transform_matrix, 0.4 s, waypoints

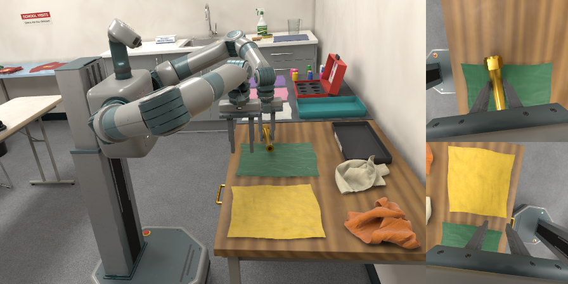R 511 -218 978, 0 0 -100, -100 0 0, 50. L 589 88 877, 0 0 -100, 99 12 0, 35. Base. Camera 604 -1266 1497, -16 89 -42, 99 14 -9
right matrix: 0.004 -1.000 0.001 0.511 -1.000 -0.004 0.002 -0.218 -0.002 -0.001 -1.000 0.978; gripper: 0.050
left matrix: -0.118 0.993 0.001 0.589 0.993 0.118 0.002 0.088 0.002 0.001 -1.000 0.877; gripper: 0.035
base: 0.000 0.000 0.000

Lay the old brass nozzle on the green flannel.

right matrix: 0.004 -1.000 0.001 0.511 -1.000 -0.004 0.003 -0.218 -0.003 -0.001 -1.000 0.978
left matrix: -0.139 0.990 0.001 0.592 0.990 0.139 0.003 0.036 0.003 0.001 -1.000 0.877; gripper: 0.000
